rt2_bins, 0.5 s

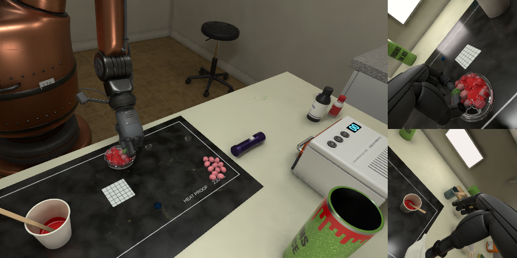R 529 -135 1048, 0 0 -100, 100 0 0, 81, tips 13 -10 103, 18 89 104, 3 90 105, -11 90 102. L 529 135 787, 3 -7 -100, -100 5 -3, 3, tips 15 -26 90, 15 -48 92, 5 -36 56, -9 -35 50. Camera 950 -60 1270, -54 54 -65, 62 77 12

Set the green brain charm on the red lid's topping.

0 128 128 128 128 128 128 0 128 128 128 128 128 128 128 128 128 128 128 128 128 128 128 128 128 128 213 128 133 129 127 120 129 128 128 132 128 128 131
